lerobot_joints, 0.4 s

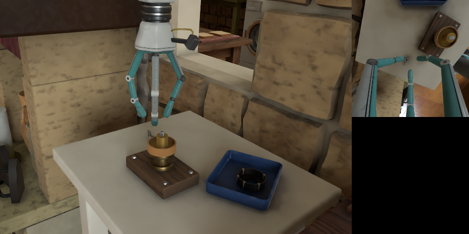R joints 117 19 -115 106 104 -69 -92, 570 5 836, -1 -1 -100, -99 15 1, 44, tips 0 -28 199, 24 14 200, -25 14 200. Torso joints 255. Base. Camera 162 -511 1130, 62 67 -41, 75 -66 4
{"j1.pos": 116.8, "j2.pos": 19.2, "j3.pos": -115.0, "j4.pos": 105.7, "j5.pos": 104.3, "j6.pos": -68.7, "j7.pos": -91.6, "grip.pos": 25, "thumb_x.pos": 0.0, "thumb_y.pos": -28.4, "thumb_z.pos": 199.2, "index_x.pos": 24.3, "index_y.pos": 13.9, "index_z.pos": 199.6, "middle_x.pos": -24.5, "middle_y.pos": 14.3, "middle_z.pos": 199.5, "t1.pos": 254.7, "forward.pos": 0.0, "left.pos": 0.0, "turn_left.pos": 0.0}

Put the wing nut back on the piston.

{"j1.pos": 113.8, "j2.pos": 15.9, "j3.pos": -117.2, "j4.pos": 102.5, "j5.pos": 101.7, "j6.pos": -65.3, "j7.pos": -91.0, "grip.pos": 25, "thumb_x.pos": 0.0, "thumb_y.pos": -28.5, "thumb_z.pos": 199.2, "index_x.pos": 24.5, "index_y.pos": 13.8, "index_z.pos": 199.5, "middle_x.pos": -24.7, "middle_y.pos": 14.3, "middle_z.pos": 199.5, "t1.pos": 253.3, "forward.pos": 0.2, "left.pos": -0.1, "turn_left.pos": 0.0}
